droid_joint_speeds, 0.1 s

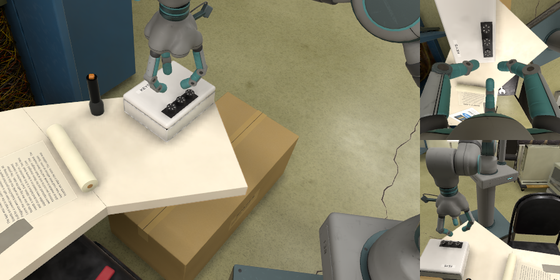R joints 34 26 17 76 0 62 -148, 495 -402 188, 0 0 -100, -41 91 0, 45, tips 0 -37 178, 26 15 177, -26 15 177. Camera 411 289 843, -2 -63 -78, -99 -9 10

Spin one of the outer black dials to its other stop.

[0.00, 0.00, 0.00, 0.00, 0.00, 0.00, 0.00, 0.85, 0.000, 0.088, -0.031, -0.113, -0.054, -0.048, 0.113, -0.054, -0.048]
